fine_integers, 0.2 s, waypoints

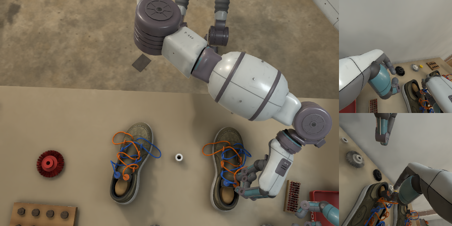R 911 182 162, 19 -56 -81, 96 -7 27, 4, tips 21 40 153, 24 76 155, 9 54 93. L 983 322 184, -19 -77 -61, -98 14 14, 3, tips 24 -42 134, 26 -76 136, 8 -54 93. Base. Camera 980 5 1023, -27 -6 -96, -16 99 -1
91110,18198,16238,19317,16527,-3067,433,2135,4014,15278,2367,7566,15470,893,5409,9284,98305,32249,18418,15687,-16815,6189,313,2450,-4150,13357,2634,-7584,13597,830,-5423,9296,0,0,0

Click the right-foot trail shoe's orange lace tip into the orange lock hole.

91094,18297,16339,19317,16525,-3066,342,2135,4114,15278,2349,7592,15478,893,5403,9334,98302,32250,18419,15688,-16816,6189,340,2411,-4092,13356,2631,-7572,13599,798,-5425,9240,2,0,1
